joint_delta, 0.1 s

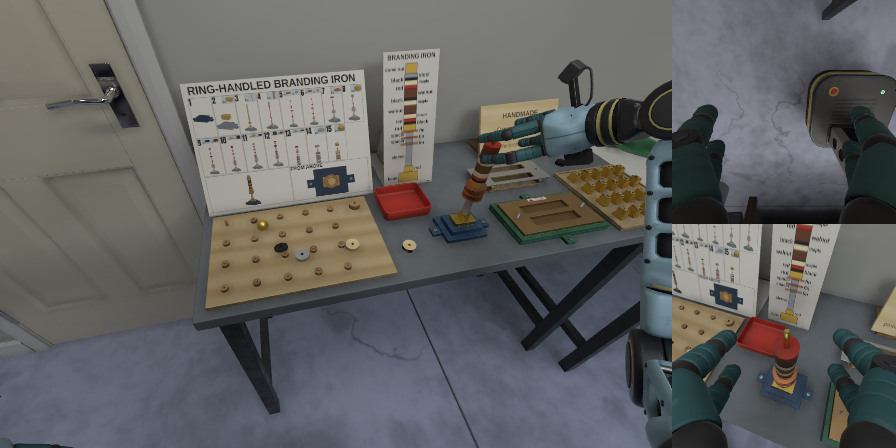R joints 24 44 22 107 65 -89 74, 545 -412 1024, 77 28 -57, 35 -94 2, 84, tips 19 -49 131, 19 51 131, -19 51 131, -19 -51 131. L joints 85 114 -105 143 -105 76 -59, 251 369 789, 0 0 -100, 0 -100 0, 112, tips 19 66 131, 19 -66 131, -19 -66 131, -19 66 131. Torso joints 599. Base. Head -12 45. Camera 131 -17 1302, 69 -15 -71, -21 -98 0

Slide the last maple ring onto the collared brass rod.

R443483547617507460562478t500513500i500488500m500488500r500512500 L500499500499500500500500 B500500500
